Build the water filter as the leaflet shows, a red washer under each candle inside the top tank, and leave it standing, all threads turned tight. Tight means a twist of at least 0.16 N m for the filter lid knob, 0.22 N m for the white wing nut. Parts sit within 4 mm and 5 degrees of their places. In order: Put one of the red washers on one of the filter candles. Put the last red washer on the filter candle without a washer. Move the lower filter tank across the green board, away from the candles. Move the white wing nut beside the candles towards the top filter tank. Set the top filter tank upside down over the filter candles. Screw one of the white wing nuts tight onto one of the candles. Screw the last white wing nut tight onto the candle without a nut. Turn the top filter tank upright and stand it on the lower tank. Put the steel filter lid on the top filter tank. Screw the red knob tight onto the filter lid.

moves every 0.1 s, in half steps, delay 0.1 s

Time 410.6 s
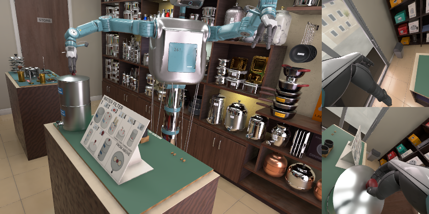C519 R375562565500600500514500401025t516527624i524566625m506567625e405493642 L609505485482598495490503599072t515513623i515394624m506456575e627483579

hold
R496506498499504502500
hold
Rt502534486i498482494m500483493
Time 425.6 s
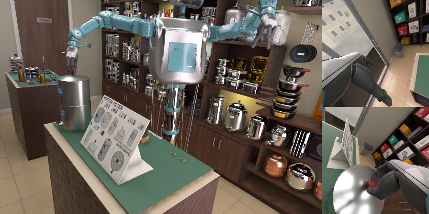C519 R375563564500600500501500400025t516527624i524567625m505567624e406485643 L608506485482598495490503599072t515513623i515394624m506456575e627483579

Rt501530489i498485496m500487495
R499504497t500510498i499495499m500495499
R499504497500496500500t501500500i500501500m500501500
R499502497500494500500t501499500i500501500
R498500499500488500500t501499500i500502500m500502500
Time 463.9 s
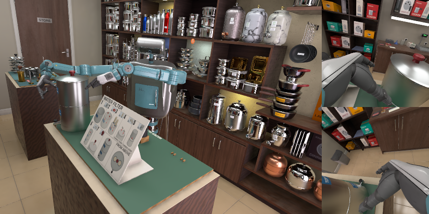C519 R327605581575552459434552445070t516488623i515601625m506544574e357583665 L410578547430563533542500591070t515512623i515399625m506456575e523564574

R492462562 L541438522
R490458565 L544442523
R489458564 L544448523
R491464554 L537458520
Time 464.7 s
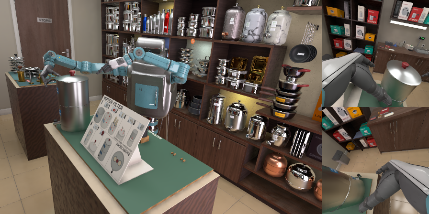C519 R324592601575552459434552445070t516488623i515601625m506544574e354580681 L424559555430563533542500591070t515512623i515399625m506456575e536553574

hold
hold
hold
hold
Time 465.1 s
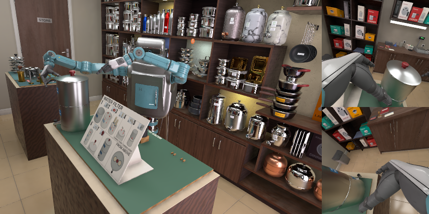C519 R324592601575552459434552445070t516488623i515601625m506544574e354580681 L424559555430563533542500591070t515512623i515399625m506456575e536553574

hold
hold
hold
hold
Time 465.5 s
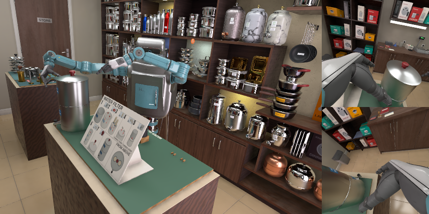C519 R324592601575552459434552445070t516488623i515601625m506544574e354580681 L424559555430563533542500591070t515512623i515399625m506456575e536553574

hold
hold
hold
hold
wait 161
done
